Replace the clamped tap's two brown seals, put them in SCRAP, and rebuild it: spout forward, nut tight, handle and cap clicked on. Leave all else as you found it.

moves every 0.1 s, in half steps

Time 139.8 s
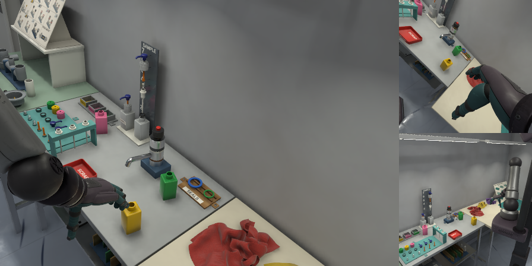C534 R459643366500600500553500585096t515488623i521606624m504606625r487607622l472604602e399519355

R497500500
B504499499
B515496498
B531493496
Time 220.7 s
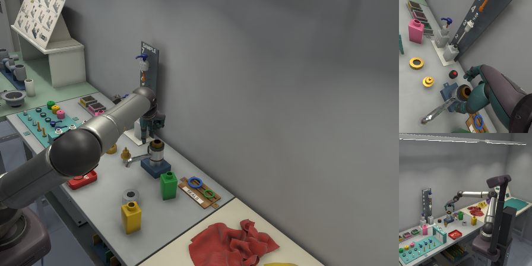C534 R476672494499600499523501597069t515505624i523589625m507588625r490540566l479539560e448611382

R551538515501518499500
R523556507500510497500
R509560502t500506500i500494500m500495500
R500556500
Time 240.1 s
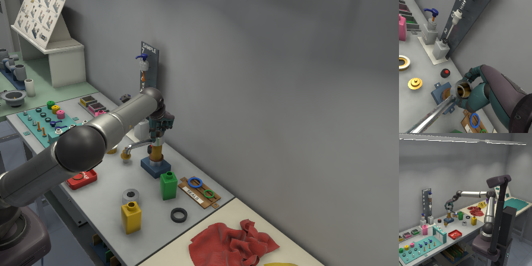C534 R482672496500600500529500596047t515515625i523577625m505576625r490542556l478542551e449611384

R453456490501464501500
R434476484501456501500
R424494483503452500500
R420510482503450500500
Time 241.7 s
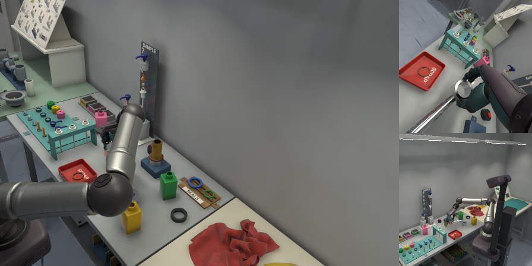C534 R439689487498600505430495571047t515515625i523577625m505576625r490543555l478542551e466640380

R463574491501452501500e529570536
R474572493501458499500e523562534
R484564497501466499500
R491550498500478500500
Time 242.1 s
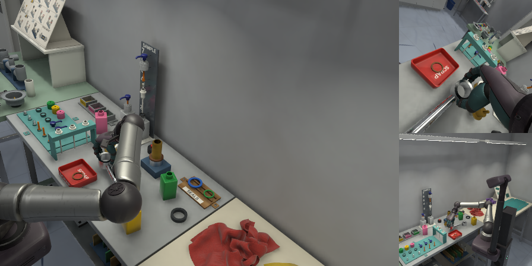C534 R435702486497600505414494551047t515515625i523577625m505576625r490543555l478542551e471651385

R496536499500488500500t503543485i498477494m501478493
Rt501516498i499492499m500492499
Rt500499500i500501500m500501500
Rt500497500i500503500m499503500
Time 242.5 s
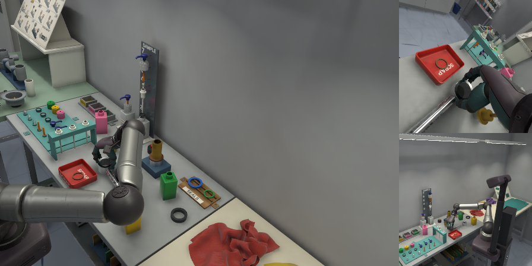C534 R434706486496600505412494547048t514513625i523578625m505576625r490543555l478542551e471654386

R499498499t500496499i500505500m500505500
Rt501488499i500514500m500514500r500498504l500498504
Rt501490499i500510500m501510500r500499503l500499503
Rt501497500i500503500m501504500r500498507l501498506
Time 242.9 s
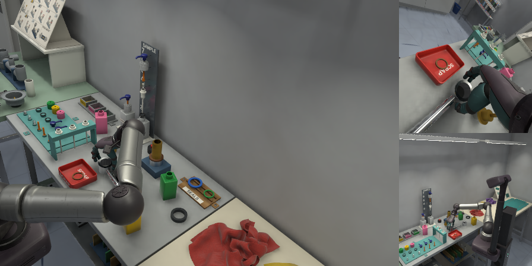C534 R434706486496600505412494547071t515503624i524590626m505588626r490542558l478541553e471654386

Rt500503501i500497500r500499504l500500503
Rm501498500l500500503
Rt500503500r500500502l500500502
hold
Rr500500502
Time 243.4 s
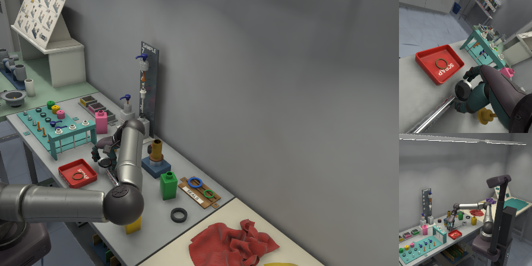C534 R434706486496600505412494547065t515507624i523587626m506587625r490541564l478540558e471653386

Rr500500502l500500501
hold
Rr500500502
Rl501499501
R499500499
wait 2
R499488499t500498500i500502500m500502500
R500472497500502500500
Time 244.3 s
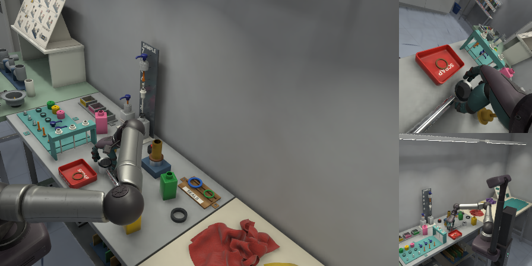C534 R434706486496600505412494547067t515506624i524588626m506588625r490540566l479539560e471653386

R503452500500512500500
R506436500500524500500
R514430502499536499500
R521428503497542500500
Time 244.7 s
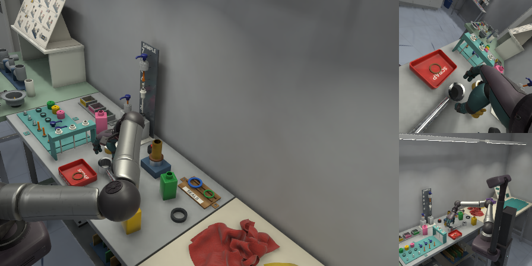C534 R436696486497600505419495558068t515505624i524589626m506589625r490540566l479539560e469647383

R533432505497546500500e477446469
R542436507499548501500
R547440510500548500500
R553446510500548500500
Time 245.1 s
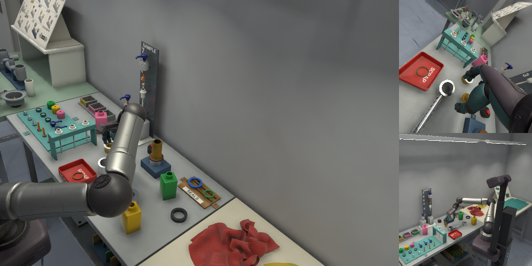C534 R443686488498600505437495578068t515505624i524589626m506589625r490540566l479539560e465638378

R557450511500548500500
R560452511500550500500
R562456512497550500500
R564460512497550500500
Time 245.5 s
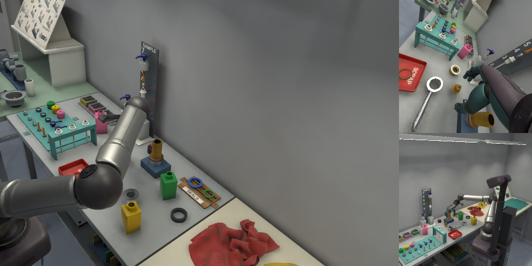C534 R451679489499600504458496591068t515505624i524589626m506589625r490540566l479539560e460629376

R566464513497548500500
R569468513499548499500e472456505
R569470513499548499500
R570474514500548500500
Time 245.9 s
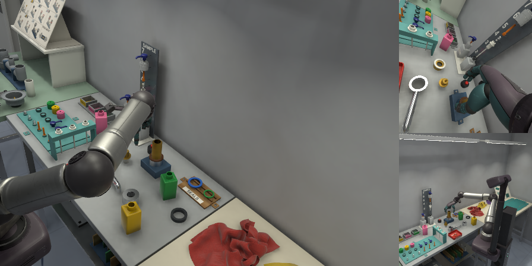C534 R464673492500600503488497599068t515505624i524589626m506589625r490540566l479539560e456621376

R570478514500548500500
R572482513500548500500
R572492513499548499500
R567502512499546499500
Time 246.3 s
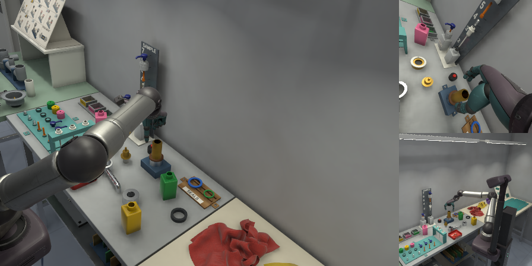C534 R476671494500600502515498599068t515505624i524589626m506589625r490540566l479539560e451615380

R552512511499540499500
R534518506499530499500
R517514502
R506508500
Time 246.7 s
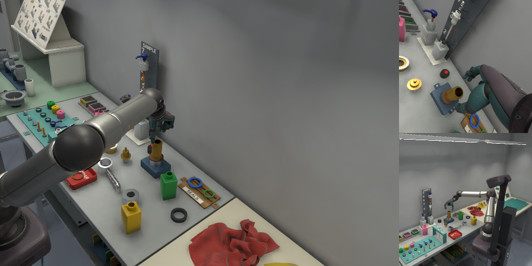C534 R482673496500600501530499595068t515505624i524589626m506589625r490540566l479539560e448611384

R499502499500504500500
R499500499
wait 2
Rt500499500i500501500
Rt500496500i500505500m500503500r500499505l500500501
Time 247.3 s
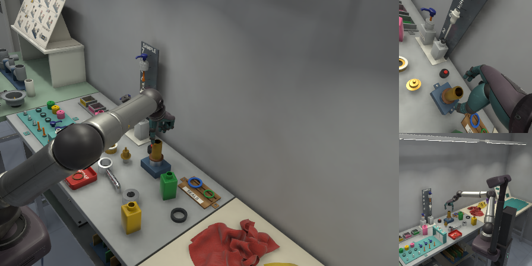C534 R482674496500600501532499595069t515505624i524589626m506589625r490540567l479539560e448610385

Rt500490500i499511500m499509500r499500523l501497513
Rt500485499i498511500m498514500r497526549l499509538
Rt500487499i498511499m498514500r496554550l493541547
Rt500492499r498564529l491562529
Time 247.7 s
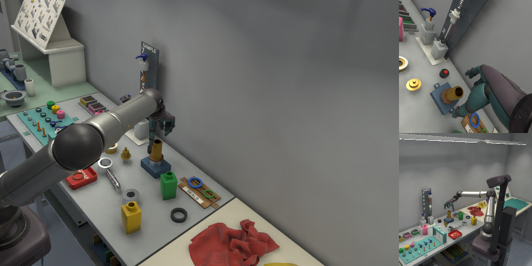C534 R482674496500600501532499595096t515489623i522604625m504604626r487575622l475561607e448610385

Ri499503499r500539507l494552506
Rr501520498l499529494
Rl501511495
R499502499t500511502i500488501m500489500r500491499l501495503
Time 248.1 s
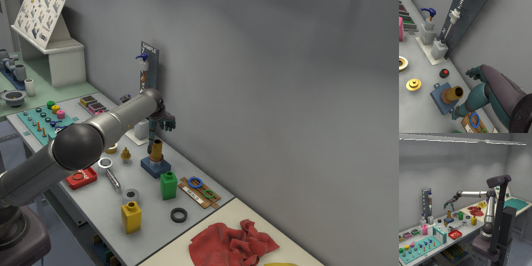C534 R482674496500600501532499595096t515488623i521605624m504606626r488605622l472602604e448610385

R499510499i500488501m500488500r500489499l500490505
R499518499t500514501i500488500m500489500r500490499l500494503
R497526500t500503500i500502500m500501500r500496500e511512499
R496530499t500508501i500498501m500499500r500496500l500499501e511512499
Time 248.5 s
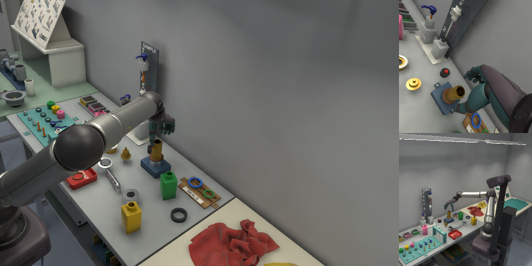C534 R482677496500600501532499595079t515501625i521594626m504596626r488593621l473593608e448611385

R497532497t500502500i500496500m500496500r500496500l500498501
R497532497t500502499i500498499m500496499
R499532499t500499499i500499499m500496500
R499532499m500499500
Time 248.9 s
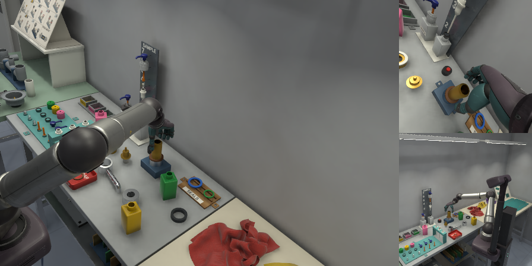C534 R482683496500600501532499595072t515504624i521591625m504591625r488590621l472591609e450612385

R497532500t500513500i500491500m500495500
R499532499t500501500i500499500m499500500
R497532497t500512500i500493501m500496500
R499532499t500495500i500503500m500501500
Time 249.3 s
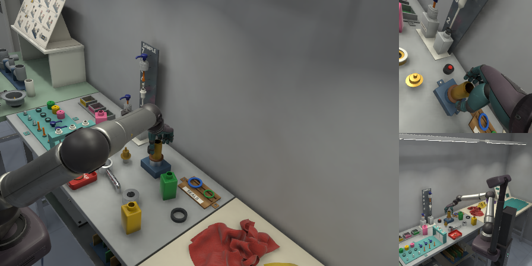C534 R482688496500600501532499595060t515512625i521585626m504588625r488590621l472591609e451613386

R497532497
R499532499m500501500
R497532500
R499532499
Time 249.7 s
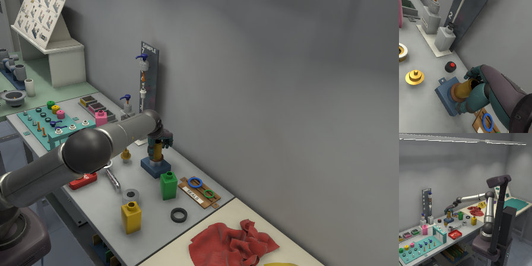C534 R482693496500600501532499595068t515506625i521588625m504589625r488590621l472591609e452614387

R499532499
R497530497t500503500i500495500m500495500r500494500l500495501
R499526499
R499520499t500503500i500495500m500495500r500495500l500495500
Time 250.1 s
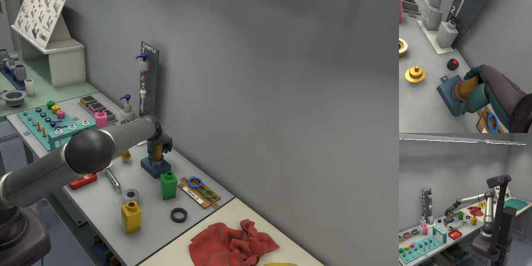C534 R482698496500600501532499595061t515508625i521584625m504585625r488585621l473586610e453615388

Rt500503500i500495500m500495500r500495500l500496500
R499504499t500503500i500495500m500495500r500495500l500496500
Rt500503500i500495500m500495500r500495500l500496500
Rt500503500i500501500m500498500r500495500l500496500
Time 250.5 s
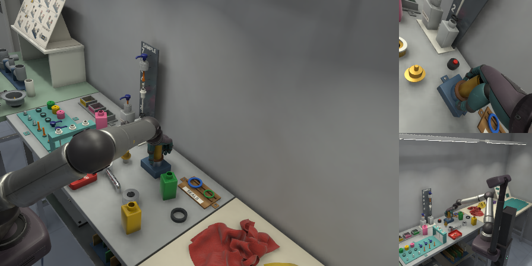C534 R482699496500600502532498595054t515511625i521581625m504580626r488579621l473581609e453616389

Rt500504500i500501500m500501500r500495500l500496500
Rt500499500r500495500l500496500
Rt500510499i500493499m500496499r500498500l500498500
Rt501522496i500486498m500491498
Rt502532493i500482498m500489498
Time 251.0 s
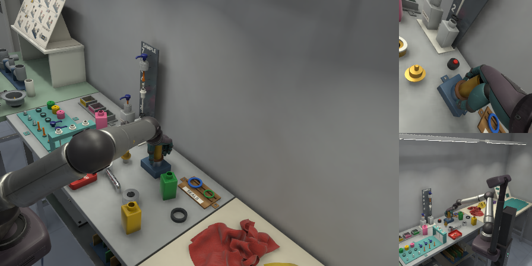C534 R482699496500600501532499595050t515515624i521580625m504580625r488574621l472577609e453615389

Rt502530493
Rt502531492i499481497m500488498r500498500l500497500
R497498500
R497490500
R499478499
R499464499e498498490
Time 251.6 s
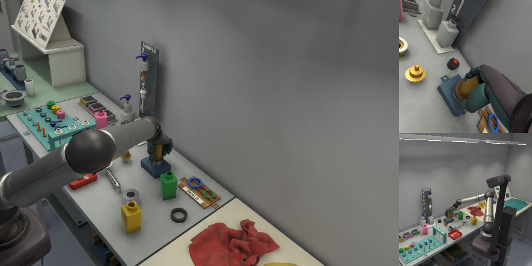C534 R482698495500600501532499595049t515516624i521580625m503580626r488573621l472574609e453615388

R500452500
R500446500
R500444500
R497440500
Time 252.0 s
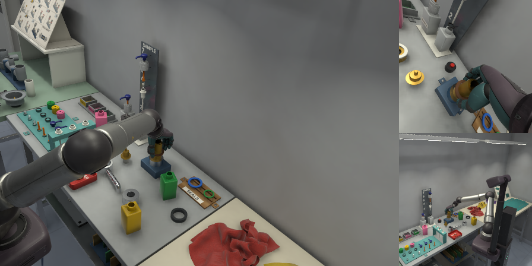C534 R482691496500600501532499595049t515516624i521580625m503580626r488573621l472574609e452614386

R497440500
R499440499
R499444499
R499446499
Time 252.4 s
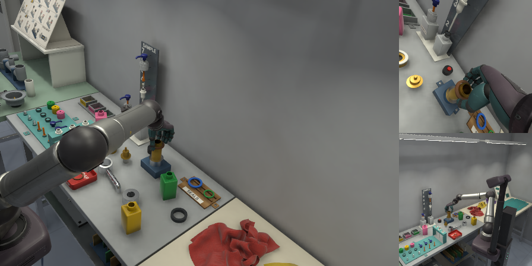C534 R482683496500600501532499595049t515516624i521580625m503580626r488573621l472574609e450612385

R499446499
R499446499
R497448497500498500500
R493460496500494500500e501504493
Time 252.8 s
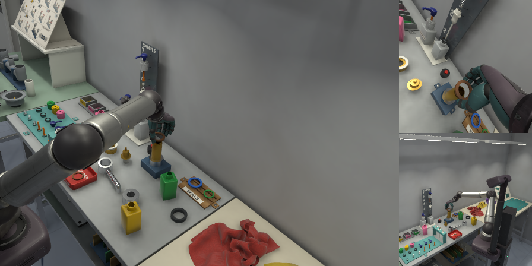C534 R482674496501600502531498595049t515516624i521580625m503580626r488573621l472574609e448610385

R487460494500488500500
R464466487500476500500
R444472479500466500500
R423484472500456500500
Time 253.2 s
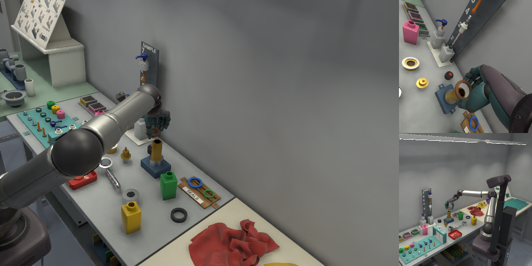C534 R477669494500600502521498598049t515516624i521580625m503580626r488573621l472574609e448611381

R416494471500452500500
R413502468500450500500
R412508470499450501500e524536467
R413512468499452501500t503530493i499480497m501487497e525538472
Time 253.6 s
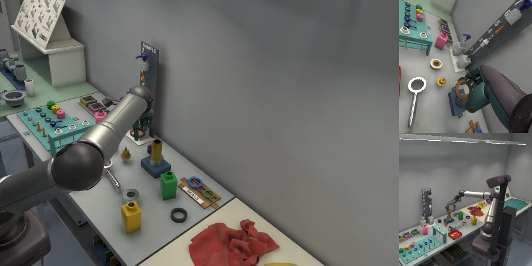C534 R464669490500600502494498600049t515516624i521580625m503580626r488573621l472574609e450616375

R415516470499452501500e526540477
R415518470500452500500e524540482
R415518470500450500500e525540487
R415520470499450499500e525538490
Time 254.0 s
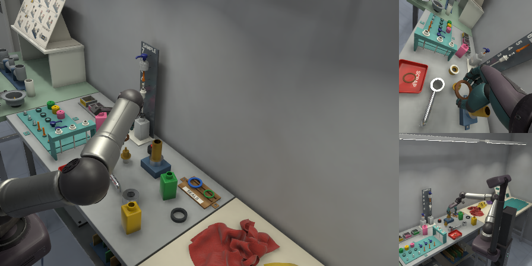C534 R450672485500600501467499594049t516515624i521580626m503579626r488573621l472574609e454622371

R415524470500452500500
R416528471500452500500
R417530470499452501500
R419532471499450501500
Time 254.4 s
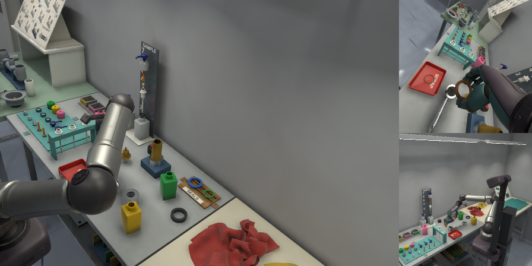C534 R435677479500600501440499580049t516515624i521580626m503579626r488573621l472574609e458628371

R419534471497450500500
R422540474500452500500
R425544473500452500500
R429550475500452500500
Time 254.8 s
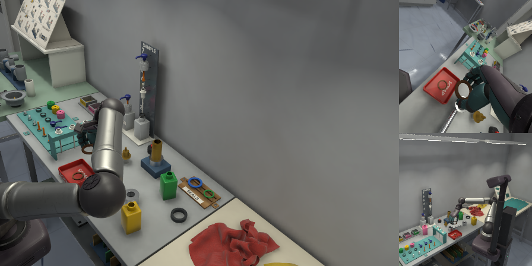C534 R424683476500600501422500563049t516515624i521580626m503579626r488573621l472574609e462634374

R433556476500452500500e529546539
R444564479499452499500t501530492e530550545
R457568486500456500500
R472562489500466500500
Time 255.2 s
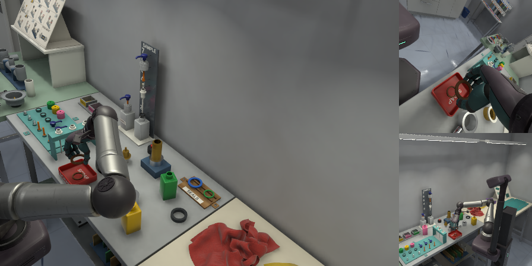C534 R414694472500600500407500537049t515515624i521580626m503579626r488573621l472574609e467641381

R486548495500480500500
R494528498500490500500
hold
hold
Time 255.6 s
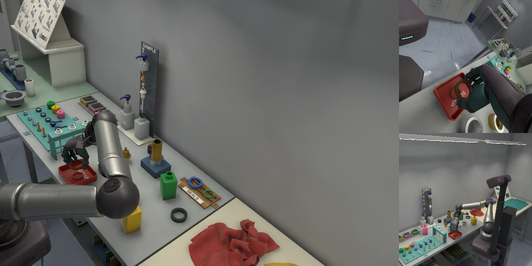C534 R413699472500600500405500531049t515515624i521580626m503579626r488573621l472574609e469645384

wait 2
R503508497
R505520494
R505538494
R503550497
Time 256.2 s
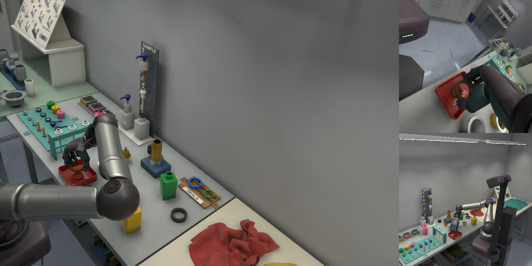C534 R413702471500600500405500531049t515515624i521580626m503579626r488573621l472574609e469646383

R500552497
R499542499t500523496i499485498m501491498
R499526499t500508499i500495499m501497499
R499512499t500499500i500501500m500501500r500501500l500501500
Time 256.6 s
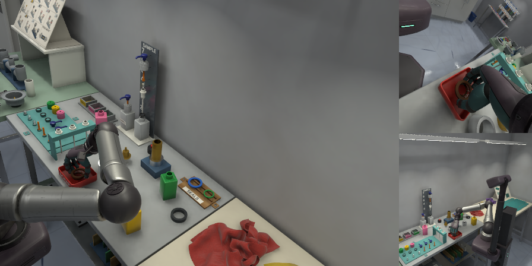C534 R413709471500600500405500531050t515515624i521580626m504580626r488573621l472574609e470649384

Rt501497500i500503500m500503500r500504500l500504500
Rt500496500i500505500m500505500r500506500l500506500
Rt500494500i500506500m500506500r500510500l500511500
Rt500496500i500503500m500502500r500508500
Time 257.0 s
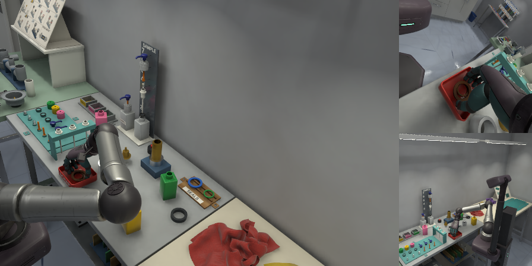C534 R413710471500600500405500531060t515510624i521585626m503585626r488579621l472581610e470649384

Rt500499500i500499500
hold
Ri500498500
Rt500501500m501499500
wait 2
R500486500500506500500t500496500i500504500m500504499r500505500l501502500
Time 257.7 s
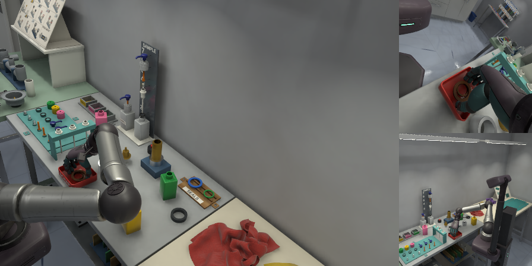C534 R413710471500600500405500531060t515509624i521584626m504584626r488584621l472586609e470649384

R503470500500514500500
R511442499500526500500l501502500e487470467
R523420499500536500500l500502499
R541408499500544500500
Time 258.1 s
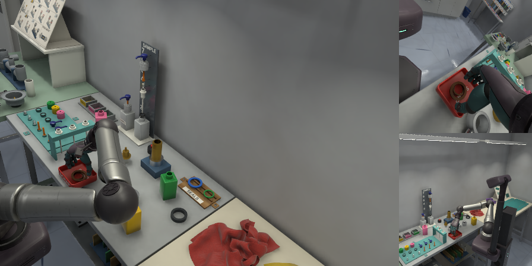C534 R415703472500600500409500542067t515506624i521588626m504588625r488589621l473588609e468645379

R558408501500548500500
R574416501500550500500
R587426502500550500500
R595438501500550500500
